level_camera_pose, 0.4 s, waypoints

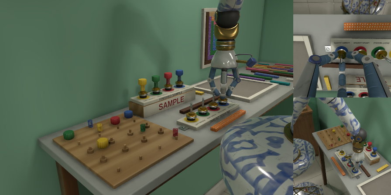R 252 262 800, 1 100 0, -97 1 -24, 24, tips 0 -20 147, 17 10 147, -17 10 147. Base. Camera 314, -1 32 95, 100 4 0
R563565450501600500403501476024t500500500i500500500m500500500 B500500500

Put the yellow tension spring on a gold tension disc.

R558558448501600500403501476024t500499500i499500500 B501501500
